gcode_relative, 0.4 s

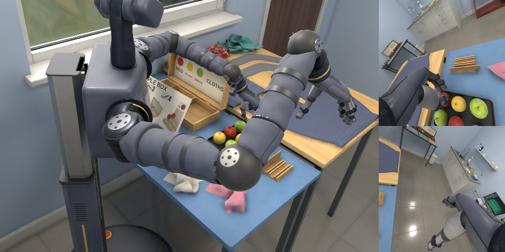R 568 -224 537, 0 0 -100, 100 0 0, 96, tips 15 -12 123, 21 106 124, 4 106 125, -13 107 122, -28 104 102. L 546 273 164, 0 1 -100, -96 27 1, 14, tips 15 -32 124, 23 -61 125, 6 -61 125, -10 -40 66, -21 -39 60. Base. Camera 121 -965 1061, 11 79 -60, 99 -9 7

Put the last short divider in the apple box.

T2 G91 G1 X46.1 Y-40.0 Z-22.4 A-0.1 B0.0 C-16.3 S13.8
